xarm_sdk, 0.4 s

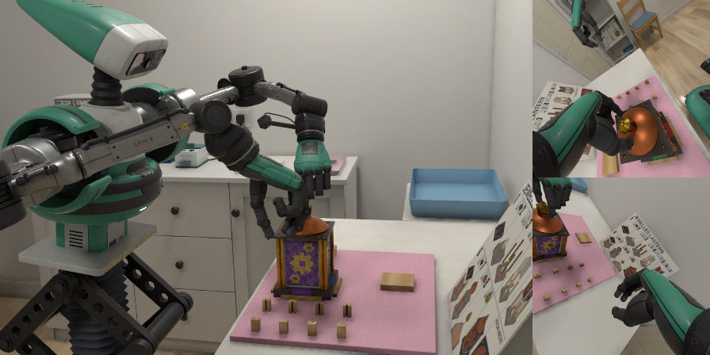R 465 -247 261, 0 1 -100, 86 51 1, 16, tips 15 31 125, 24 62 125, 6 63 126, -10 40 66, -22 39 60. L 443 91 204, 1 0 -100, -18 98 0, 28, tips 15 -17 125, 15 -77 125, 6 -43 74, -10 -40 66, -21 -39 59. Base. Camera 700 -1192 585, -25 94 -24, 97 25 -4
right.set_servo_cartesian([465.0, -247.3, 261.5, 179.6, -0.3, 120.9])
right.set_gripper_position(142)
right.move_thumb(15.1, 31.4, 124.9)
right.move_index(23.9, 62.2, 125.1)
right.move_middle(5.9, 62.5, 125.8)
right.move_ring(-10.1, 40.2, 65.7)
right.move_little(-21.6, 39.0, 59.8)
left.set_servo_cartesian([442.6, 90.8, 204.2, 179.8, 0.4, -169.5])
left.set_gripper_position(250)
left.move_thumb(14.8, -16.7, 124.7)
left.move_index(14.9, -76.6, 125.3)
left.move_middle(6.0, -43.4, 73.8)
left.move_ring(-10.2, -40.4, 66.1)
left.move_little(-21.3, -39.0, 59.4)
base.move(0.0, 0.0, 0.0)

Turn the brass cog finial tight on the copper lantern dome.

right.set_servo_cartesian([464.9, -247.6, 261.0, 179.6, -0.3, 120.9])
right.set_gripper_position(146)
right.move_thumb(15.1, 31.2, 124.9)
right.move_middle(5.8, 62.6, 125.8)
right.move_ring(-10.1, 40.2, 65.4)
right.move_little(-21.4, 39.0, 59.8)
left.set_servo_cartesian([441.6, 90.3, 204.1, 180.0, -0.1, -129.0])
left.set_gripper_position(249)
left.move_thumb(14.9, -17.0, 124.8)
left.move_middle(6.0, -43.6, 73.5)
left.move_ring(-10.3, -40.5, 66.3)
left.move_little(-20.9, -38.9, 59.5)
base.move(-0.2, 0.0, 0.0)
